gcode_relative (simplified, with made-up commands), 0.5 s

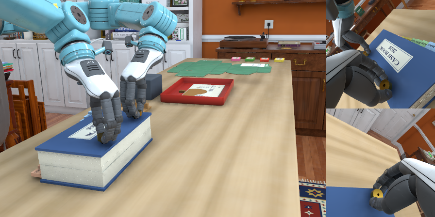R 556 -85 92, 0 0 -100, 78 -62 0, 17, tips 15 31 124, 23 62 125, 6 65 125. L 559 72 92, 0 0 -100, 13 99 0, 17, tips 15 -30 124, 23 -63 126, 6 -61 125. Base. Camera 835 -639 309, -27 92 -27, 96 28 -2

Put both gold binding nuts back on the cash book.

T1 G91 G1 X1.4 Y-0.2 Z0.1 A0.1 B0.3 C-26.0 S1.7
T1 M100 (thumb) -0.3 0.6 -1.0
T2 G91 G1 X-0.8 Y0.0 Z-0.3 A-0.1 B-0.3 C-26.3 S2.6
